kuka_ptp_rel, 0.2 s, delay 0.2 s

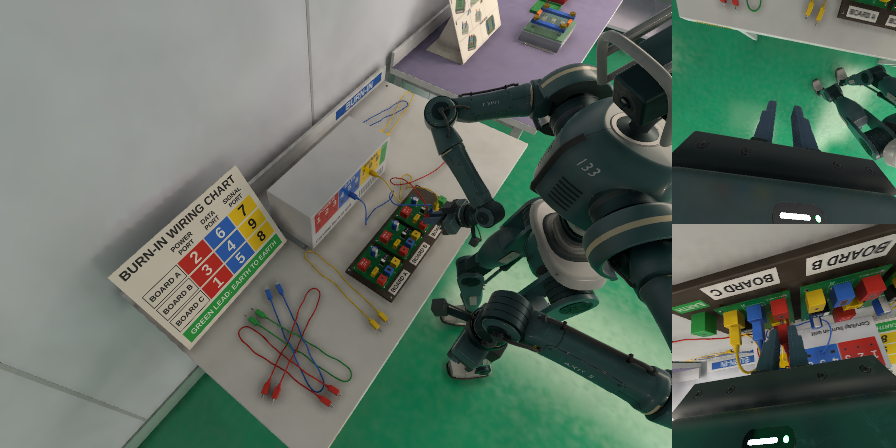R joints 78 6 -125 118 -137 108 159, 342 -95 78, 58 -42 -70, 59 81 1, 13. L joints -26 104 30 115 103 -83 -7, 382 375 290, 7 -5 -100, -64 -77 -1, 22. Torso joints 479. Base. Camera 626 606 1055, 0 -57 -82, -100 -2 1

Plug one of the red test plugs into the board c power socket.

R: PTP_REL {A1 -0.40, A2 0.22, A3 -0.25, A4 -0.35, A5 -0.52, A6 -0.84, A7 -0.01}
R: GRIP(0.0)
L: PTP_REL {A1 -0.10, A2 0.13, A3 0.02, A4 -0.08, A5 0.07, A6 0.09, A7 -0.02}
